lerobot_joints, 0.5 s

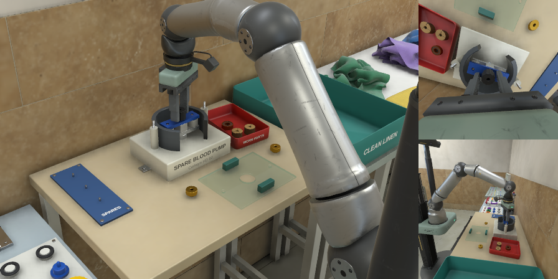R joints 3 36 -10 74 6 70 142, 635 -103 119, 0 0 -100, -41 91 0, 38. Torso joints 414. Camera -239 576 710, 64 -57 -52, -66 -75 1
{"j1.pos": 3.4, "j2.pos": 36.0, "j3.pos": -10.3, "j4.pos": 74.4, "j5.pos": 6.2, "j6.pos": 70.0, "j7.pos": 142.0, "grip.pos": 34, "t1.pos": 413.5}

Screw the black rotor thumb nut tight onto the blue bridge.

{"j1.pos": 9.1, "j2.pos": 36.0, "j3.pos": -0.9, "j4.pos": 74.5, "j5.pos": 0.4, "j6.pos": 69.7, "j7.pos": 98.4, "grip.pos": 34, "t1.pos": 413.6}
